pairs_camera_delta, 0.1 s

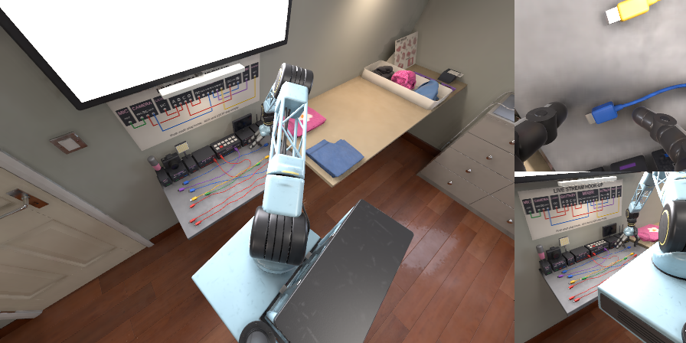R 71 -203 1336, 1 59 81, -98 17 -12, 72, tips 0 -49 176, 30 124 157, 0 47 178, -30 123 158. Base. Camera 994, 0 -58 -81

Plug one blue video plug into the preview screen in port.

position x=+0 y=+3 z=+5 rotation rx=+0.1 ry=+0.0 rz=+0.0 grip=-1 thumb thumb_x=+0 thumb_y=+1 thumb_z=-1 index index_x=+0 index_y=+0 index_z=+0 middle middle_x=+0 middle_y=+0 middle_z=-1 ring ring_x=+0 ring_y=+2 ring_z=-2 | base forward=+0 left=+0 turn_left=+0.0
